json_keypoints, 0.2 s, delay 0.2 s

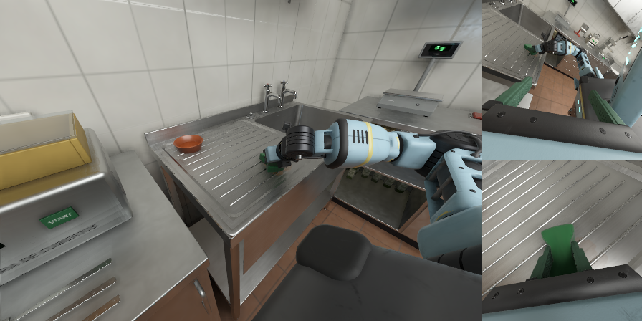R 500 -492 22, 61 -33 -72, -48 -88 -1, 37. L 383 43 342, -20 -91 -37, -93 5 37, 110. Camera 199 -59 372, 61 -55 -57, -67 -74 0
{"right": {"points": [426.5, -452.7, 109.0, 513.4, -467.0, 22.6, 485.8, -517.2, 22.2]}, "left": {"points": [406.5, 151.6, 386.6, 322.7, 46.0, 365.5, 443.5, 39.7, 317.8]}}

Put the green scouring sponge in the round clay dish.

{"right": {"points": [411.6, -525.9, 108.2, 497.9, -541.2, 21.7, 471.4, -589.5, 21.4]}, "left": {"points": [406.7, 150.8, 386.6, 322.8, 45.3, 365.5, 443.6, 38.9, 317.8]}}
